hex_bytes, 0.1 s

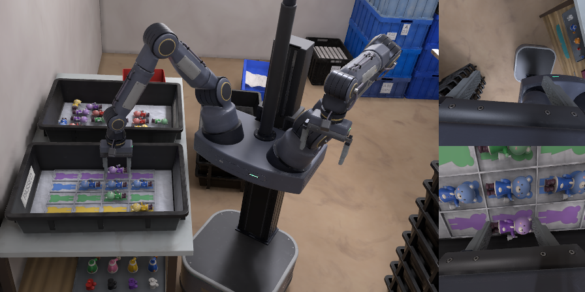R -269 1142 1374, 1 100 0, -99 1 -12, 70. L 378 809 1118, 0 100 0, -87 0 50, 110. Base. Camera 1184, 6 59 81, 100 -9 0

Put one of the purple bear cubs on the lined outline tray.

8007FF8368077F87FD42F800800800800800800000800800800
